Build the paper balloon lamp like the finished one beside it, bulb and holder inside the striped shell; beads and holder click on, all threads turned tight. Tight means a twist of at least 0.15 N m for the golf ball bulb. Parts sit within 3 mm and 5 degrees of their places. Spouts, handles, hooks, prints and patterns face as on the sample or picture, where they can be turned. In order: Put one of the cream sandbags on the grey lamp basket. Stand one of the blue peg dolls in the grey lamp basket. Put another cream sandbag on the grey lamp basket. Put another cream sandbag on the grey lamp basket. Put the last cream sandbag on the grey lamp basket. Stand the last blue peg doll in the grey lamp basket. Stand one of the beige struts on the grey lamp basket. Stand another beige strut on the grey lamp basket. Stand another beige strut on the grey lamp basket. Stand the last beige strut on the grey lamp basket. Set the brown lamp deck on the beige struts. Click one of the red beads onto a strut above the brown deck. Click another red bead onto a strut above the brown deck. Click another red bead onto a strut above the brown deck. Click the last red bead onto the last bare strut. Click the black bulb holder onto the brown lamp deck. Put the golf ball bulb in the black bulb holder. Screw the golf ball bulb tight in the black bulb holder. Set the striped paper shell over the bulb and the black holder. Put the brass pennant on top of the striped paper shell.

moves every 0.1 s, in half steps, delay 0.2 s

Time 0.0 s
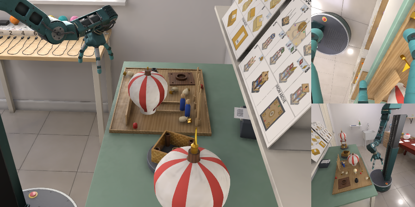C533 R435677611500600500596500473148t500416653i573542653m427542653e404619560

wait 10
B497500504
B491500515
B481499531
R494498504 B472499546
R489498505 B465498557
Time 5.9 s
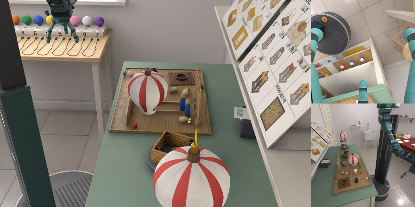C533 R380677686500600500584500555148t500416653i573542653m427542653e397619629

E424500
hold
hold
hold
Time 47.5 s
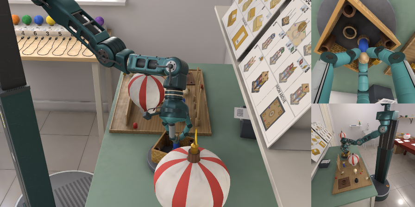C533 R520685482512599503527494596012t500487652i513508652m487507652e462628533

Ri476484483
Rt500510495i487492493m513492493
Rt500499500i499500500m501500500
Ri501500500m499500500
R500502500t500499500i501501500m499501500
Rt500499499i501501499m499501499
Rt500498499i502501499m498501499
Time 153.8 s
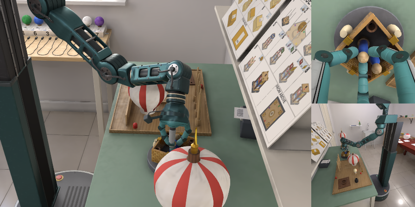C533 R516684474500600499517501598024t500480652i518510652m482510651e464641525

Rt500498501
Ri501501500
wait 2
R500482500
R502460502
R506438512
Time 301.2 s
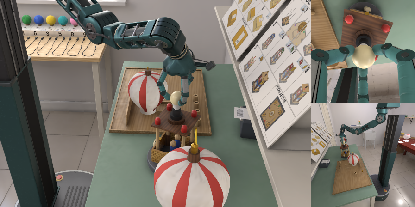C533 R518641478499600500424499435037t500474652i524514652m476514652e457601511

R498506500502594500500
R500506500502594500500
R500506500500590502500
R500504502500578502500t500509497i489494496m512493496
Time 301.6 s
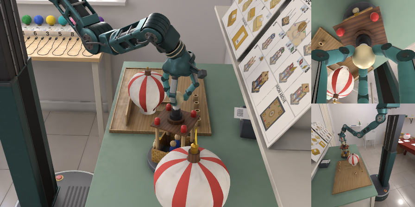C533 R518642478500600502400500496037t500474652i523514651m476514651e454610517

R500498502500548500500t500503499i496498499m504498499
R500494500498512500500t500499500i501500500m499500500
R500494500498470500500t500499500
R498496500498436498500t500498500i501501500m499501500
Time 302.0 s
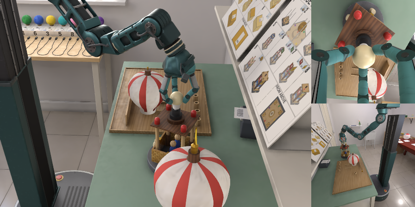C533 R518641479500600502408499540038t500474652i524514652m475514652e455613521

R498498500500414496500t500498500i502501500m498501500
R498498500500406496500t500498500
R500498498498400496500
R500500498498398496500t500497500i501501500
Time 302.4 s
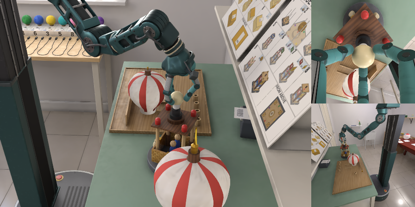C533 R518641479501600501400501492043t500471652i526515652m473515652e454609515

R502500500500400496500
R500500498500404494500t500502500i498499500m502499500
R500498498498410494500t500504500i496498500m504498500
R500500500498422496500
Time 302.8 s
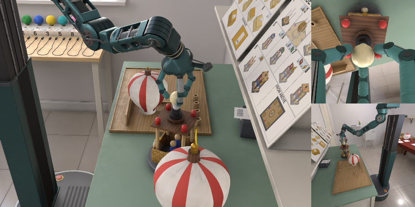C533 R518641479503600501433503426047t500468652i527516652m472516652e458597508

R500502502500452498500t500504500i497498500m504498500
R500504502500488500500t500499500i501500500m501499500
R500504500500530502500t500504499i494497498m506497498
R500504500500562500500t500509497i488493495m512493495
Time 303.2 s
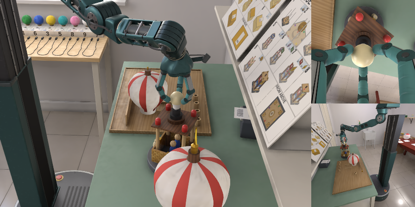C533 R518641479505600503473504404040t500472652i525514652m475514652e462587505

R500504500500580500500t500514495i483490493m516491493
R500504502500590500500
R500502502500596500500
R500502502500598500500
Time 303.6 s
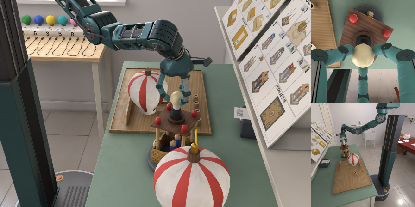C533 R518641478505600500433504426037t500473652i524514652m477513652e456602510

R500502502500596500500
R500502502500592500500
R502502502500586500500
R502502500500574500500
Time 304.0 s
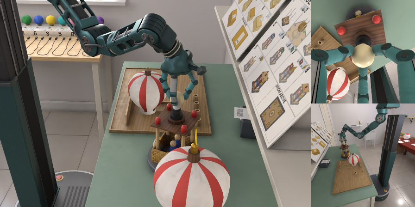C533 R518641479504600497401504488037t500473652i524514652m477513652e453613518

R502502500498544500500
hold
R500502500500502502500
hold
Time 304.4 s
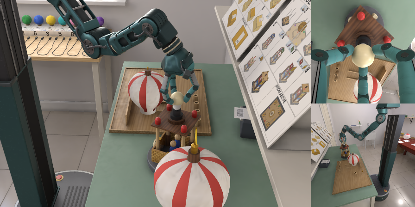C533 R518641479503600495405504531037t500473652i524514652m477513652e453615522

Rt500509496i488492495m510494495
R498500500t500503499i496497499m504498499
R498498500500496500500t500499500i501500500m499500500
R500498500502468500500t500499500i501501500m499501500
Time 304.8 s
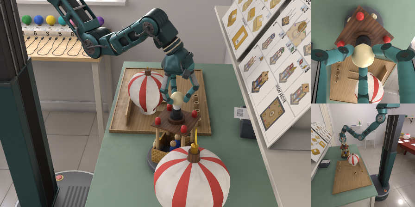C533 R518641479502600495405504531038t500472652i524514652m477513652e453615522

R500498498502438500500t500498500i501501500m498501500
R498498498500420500500t500498500i502501500m498501500
R500498498500412500500t500497500i503502500m497501500
R500500498500408500500t500498500i502501500
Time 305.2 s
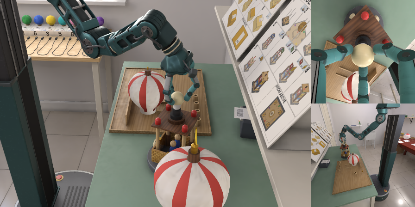C533 R518641479503600497400503493043t500470652i526515652m475515652e453612518

R500500498500406498500m498501500
R502500500502404498500t500499500i501501500m498501500
R502498498502408500500t500502500i498499500m502499500
R500498498500416500500t500504500i496498500m504498500
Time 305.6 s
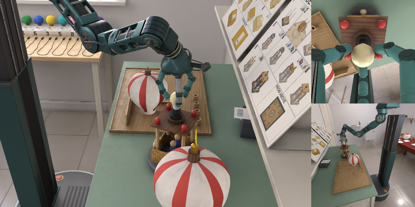C533 R518641479505600499423503436047t500468652i528516652m473516652e455606512

R500500500500428500500
R500502502500456500500t500504500i496498500m504498500
R500502502500486500500t500504500i499499500m499500500
R500504500500526500500t500502499i496498499m503498499
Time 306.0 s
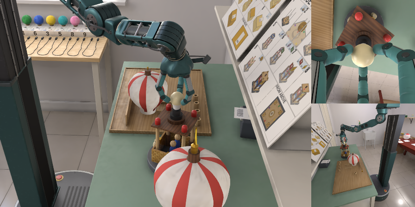C533 R518641478504600503472504404041t500471652i525514653m475514652e462586505

R500506500500560500500t500507497i490494496m510494496
R498506500500580500500t500511496i484491493m517490493
R498502502500590500500t500511495i483491492m517490492
R500502502500596500500t500511496
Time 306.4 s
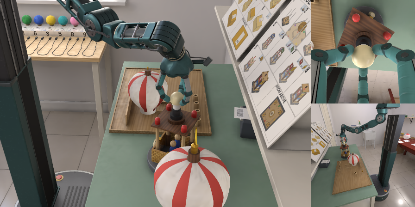C533 R518642478505600501441504420038t500473652i524514652m476514652e458598508

R500502502500596500500
R500502502500594500500i484491493m516491493
R500502502500592500500
R500502502500586500500
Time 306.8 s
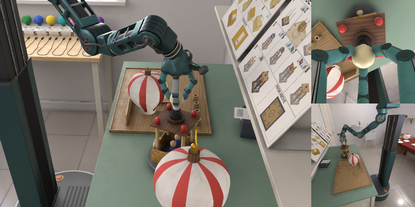C533 R518642478504600498403503478037t500474651i523514652m476514652e453611516

R500502502500576500500t500508497i487493494m513493494
R502498502498548500500t500503499i495497498m505497498
R502496500498514500500t500499500i501500500m499500500
R500496500500474502500t500499500
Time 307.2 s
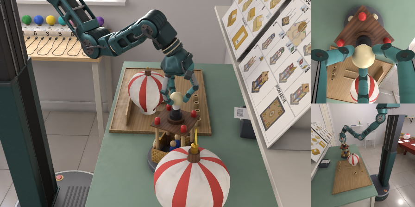C533 R518642479503600496405504530038t500474651i524514652m476514652e453615522

R498496500500442502500t500498500i501501500m499501500
R498498498500422500500t500498500i502501500m499501500
R498500498502412500500t500497500i502501500m498501500
R500500498502406500500
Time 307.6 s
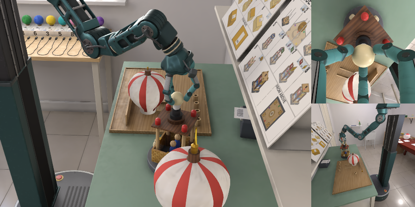C533 R518641479503600496400503495042t500471652i526515652m474515652e453613518

R500498498500404498500i502501500m498501500
R502500500500406498500t500499500
R500500498502408500500t500500501i498499500m502499500
R500498498502416500500t500503501i496498500m504498500
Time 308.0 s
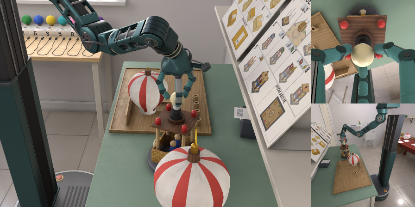C533 R518641478505600500428503431047t500469652i528516652m472516652e456602510

R500498500500426500500
R500502502500452500500t500505500i496498500m504498500
R502504502t500501500i496498500m504498500
R500504500500522500500t500502500i499499500m501499500
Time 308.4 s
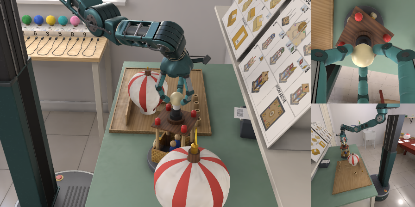C533 R518641478504600503472504404040t500471653i524514652m475514652e462586505

R498504500500556500500t500507498i493496497m508496497
R498506500500578500500t500512496i487493494m514492494
R500504502500590500500t500515494i484491492m517490492
R500502502500596500500i485491493
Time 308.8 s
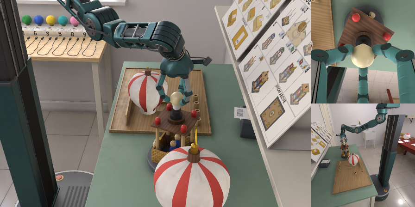C533 R518642478505600501442504418038t500472653i523513652m476514652e458597508

R500502502500598500500
R500502502498596500500t500513495
R500502502498592500500
R502502502500588500500
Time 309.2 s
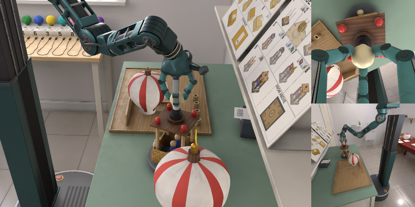C533 R518642478504600498405503468037t500473652i522513652m477514652e454608514

R502502502500578500500
R502500502500550500500
R500500500500520500500
hold
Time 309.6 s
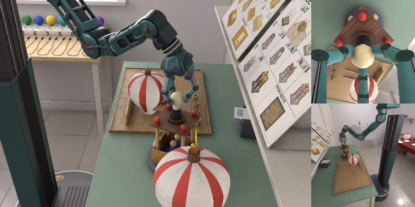C533 R518642479503600496405504530037t500473652i522513652m477514652e453615522

hold
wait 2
R500498500t500508497i491495497m510494496
R500496500498496502500t500501500i498499500m502499500
R500496500498468500500t500499500i501500500m499500500
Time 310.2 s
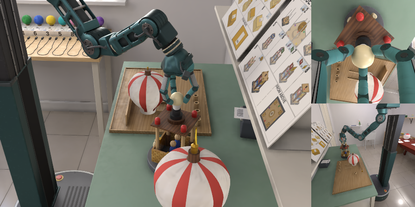C533 R518642479503600496405504531037t500473652i522513652m477514652e453615522

R500498500500438500500t500499500i501501500m499501500
R500498500500420500500t500498499i502501499m499501499
R500498500502412500500t500498500m498501500
R500500498502408500500t500497500i503502500m497502500
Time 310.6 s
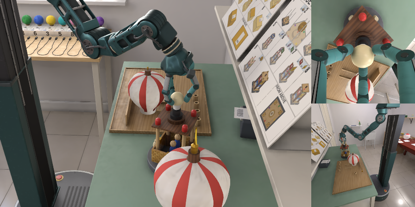C533 R518642479503600496400503501041t500470653i524514652m475515653e453613518

R500500498500404500500
R500500500500406500500
R500498498502410500500t500504500i499499501m503498500
R502498498502416500500t500506500i497498501m504497500
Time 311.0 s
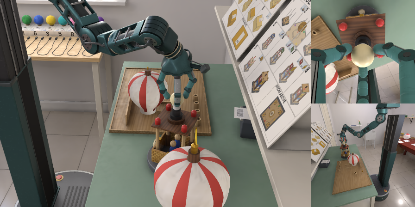C533 R518642479504600499423503436047t500467653i527516652m472516653e456602510

R502500500500426500500i496498500
R500502502500454500500t500506500i495497500m504497500
R500504500500488500500t500501500i499499500m501499500
R498504500500526500500t500506497i493496497m507496497
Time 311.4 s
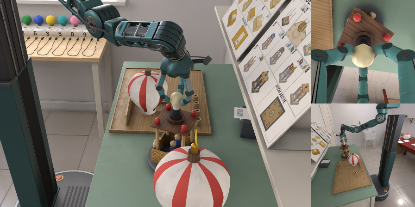C533 R518641478504600502471503404041t500472653i525514653m475514653e463586505

R498506500500558500500t500511495i487492494m513493494
R498506500500580500500t500515494i482490492m517490492
R498504502500590500500t500514495
R500504502500596500500
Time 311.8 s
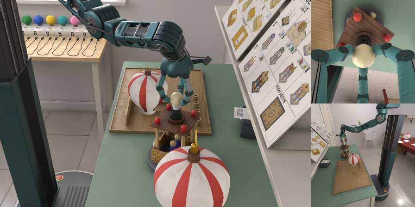C533 R518642478504600501448503415038t500473652i524514652m477514652e458598508

R500504502500598500500m515491493
R500504502500598500500
R500504502500594500500
R502504504498588500500
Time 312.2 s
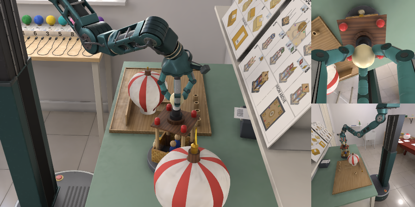C533 R518642478504600498405503468037t500473652i524514652m477513652e453611516

R502502502498580500500t500511496i487492494m512493495
R500500502500550498500t500504498i495497498m505497498
R500498502500516498500t500499500i501500500m499500500
R500498500500476500500t500499500
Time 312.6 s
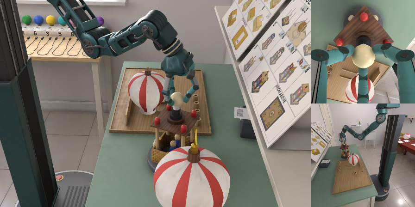C533 R518642479502600496404503528037t500473652i524514652m477513652e453615522

R500498498500442502500t500498500i501501500m498501500
R498498498500422500500t500498500i502501500m498501500
R500498500500412500500t500496500i503502500m497502500
R500500498500406500500t500497500
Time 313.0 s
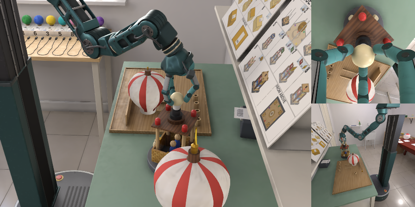C533 R518642479503600496400503502042t500471652i526515653m475515652e453613518

R500500498502404500500
R500500498502406500500t500499500m499501500
R502498498500410498500t500502500i498499500m502499500
R502498498500416498500t500505500i495497500m504498500
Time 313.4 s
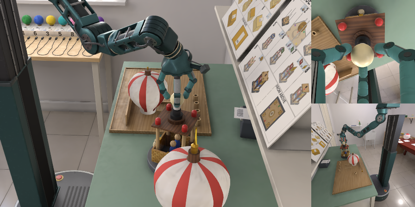C533 R518642479504600499422503437048t500467652i528516653m472516652e456602510

R500500500500426500500
R500502502500452500500t500505500i495497500m504498500
Rt500501500i499500500m501499500
R500504500500522500500t500504499i494497498m506497498
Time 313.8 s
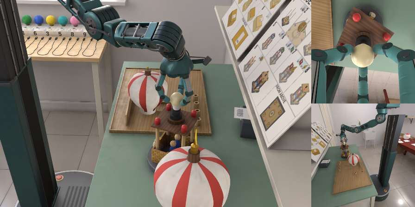C533 R518641478504600502470503405041t500471652i525514653m475514652e462587505

R500504500500556500500t500509497i488493495m512493495
R498504500500578500500t500513495i482490492m517490492
R498504502500590500500
R500504502500594500500
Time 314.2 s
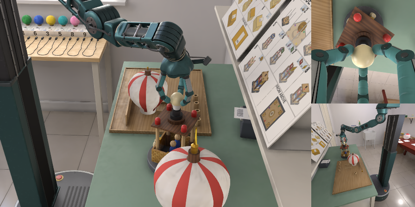C533 R518642478505600501449503414038t500473652i524514652m476514652e458598508

R500502502500596500500
R500502502500596500500
R500502502500594500500
R502502502500588500500
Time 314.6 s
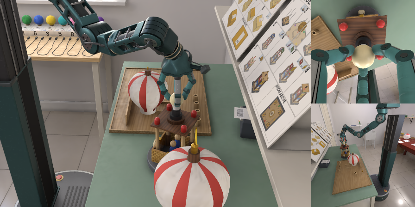C533 R518642478504600498406503467037t500474652i523513652m476514652e453611516

R502502502498580500500
R502502502498552500500
hold
hold
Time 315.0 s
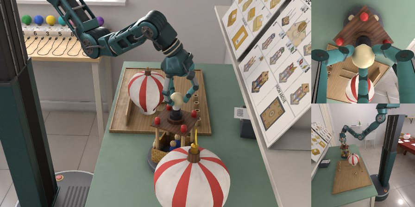C533 R518642479502600496404503528037t500474652i523513652m476514652e453615522

R500500500500500500500t500509496i486492493m514493494
R498496500500494500500t500504499i494497498m506497498
R498496500500468500500t500499500i501500500m499500500
R500498498500440500500t500499500
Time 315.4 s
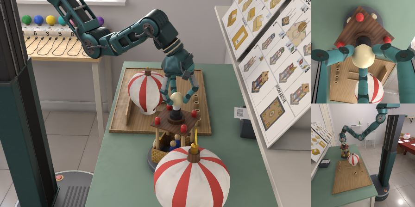C533 R518642479502600495405503531037t500474652i523513652m476514652e453615522

R500498498502420500500t500498500i501501500m499501500
R498498498502412500500t500498500i502501500m499501500
R500498498500406500500t500496500i503502500m497502500
R500500498500404500500
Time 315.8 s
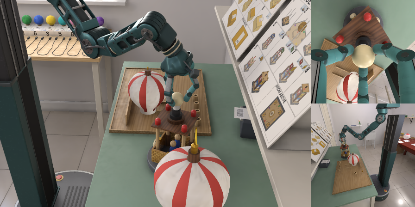C533 R518642479503600497400503493041t500472652i525514653m474515652e453613518

R502500498502406500500i503501500m499501500
R502500498502410500500t500503500i497498500m502499500
R500498500500418498500t500504500i495497500m504498500
R500500500500428498500t500504500m504498500
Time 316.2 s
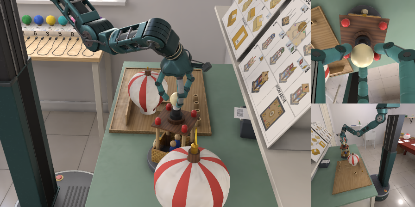C533 R518642478504600500435503424048t500468652i528516653m472516652e458597508

R500502500500454500500t500504500i495497500m504498500
R500502502t500499500i499499499m501500500
R500504502500522500500t500504498i493496497m506497497
R500504500500554500500t500509496i488493494m512493495
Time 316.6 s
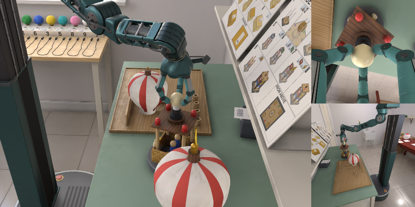C533 R518642478504600502473504404040t500472653i524514653m475515653e462586505

R498504500500576500500t500514495i483490492m517490492
R498502502500586500500i484491493m516491493
R500502502500592500500
R500502502500596500500
